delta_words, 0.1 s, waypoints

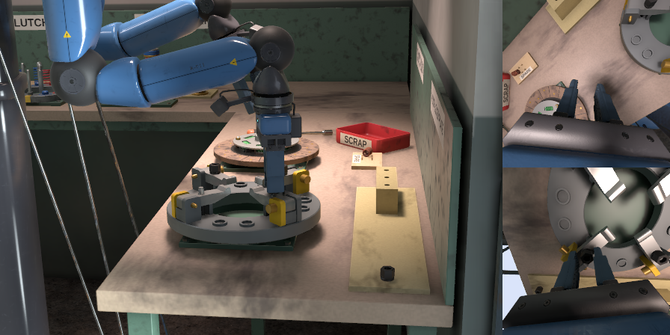R 29 400 1298, 0 100 0, -8 0 100, 28. L 8 334 1633, 40 91 -15, -80 27 -53, 30. Base. Camera 511, -1 28 96, 100 2 0

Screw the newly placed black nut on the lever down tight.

R right 0 ccw 16 L right 0 B500500500
